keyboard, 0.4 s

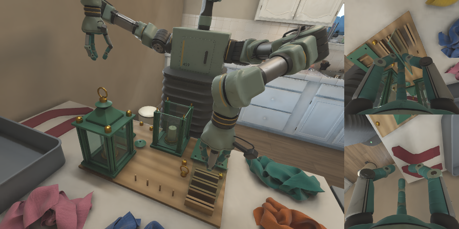R -307 169 753, 0 100 0, -98 0 -22, 34, tips 0 -25 146, 22 13 146, -22 13 146. L 148 362 351, 1 100 2, -36 2 -93, 0, tips 0 9 146, 5 -4 146, -5 -4 145. Base. Camera 530, 5 50 87, 100 -9 0

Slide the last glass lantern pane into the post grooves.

L> a1 r76 w1 z23
